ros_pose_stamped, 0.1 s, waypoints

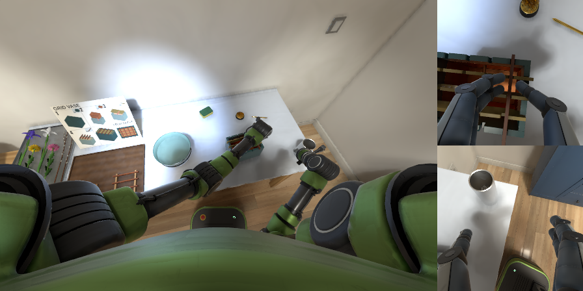R 381 -448 217, 19 -49 -85, -86 -49 9, 126, tips 0 -75 146, 12 74 147, -12 74 147. L 587 -222 139, 36 20 -91, 33 -94 -8, 17, tips 0 18 145, 12 -17 146, -12 -17 147. Base. Camera 98 -2 909, 48 0 -88, 0 -100 0
right_pose: {position: {x: 0.3812, y: -0.4476, z: 0.2169}, orientation: {x: 0.838, y: -0.472, z: 0.212, w: 0.172}}
right_gripper: {position: 0.1261}
right_thumb: {thumb_x: 0.0000, thumb_y: -0.0749, thumb_z: 0.1456}
right_index: {index_x: 0.0115, index_y: 0.0737, index_z: 0.1467}
right_middle: {middle_x: -0.0115, middle_y: 0.0737, middle_z: 0.1467}
left_pose: {position: {x: 0.5872, y: -0.2223, z: 0.1389}, orientation: {x: -0.965, y: -0.155, z: -0.196, w: 0.073}}
left_gripper: {position: 0.0174}
left_thumb: {thumb_x: 0.0000, thumb_y: 0.0179, thumb_z: 0.1451}
left_index: {index_x: 0.0115, index_y: -0.0167, index_z: 0.1463}
left_middle: {middle_x: -0.0115, middle_y: -0.0167, middle_z: 0.1471}
base: {forward: 0.0000, left: 0.0000, turn_left: 0.000}

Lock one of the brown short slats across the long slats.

right_pose: {position: {x: 0.3813, y: -0.4476, z: 0.2168}, orientation: {x: 0.839, y: -0.471, z: 0.213, w: 0.171}}
right_index: {index_x: 0.0115, index_y: 0.0736, index_z: 0.1468}
right_middle: {middle_x: -0.0115, middle_y: 0.0736, middle_z: 0.1468}
left_pose: {position: {x: 0.5871, y: -0.2212, z: 0.1374}, orientation: {x: -0.966, y: -0.155, z: -0.194, w: 0.074}}
left_gripper: {position: 0.0069}
left_thumb: {thumb_x: 0.0000, thumb_y: 0.0125, thumb_z: 0.1451}
left_index: {index_x: 0.0115, index_y: -0.0115, index_z: 0.1463}
left_middle: {middle_x: -0.0115, middle_y: -0.0096, middle_z: 0.1463}
base: {forward: 0.0001, left: -0.0002, turn_left: 0.000}
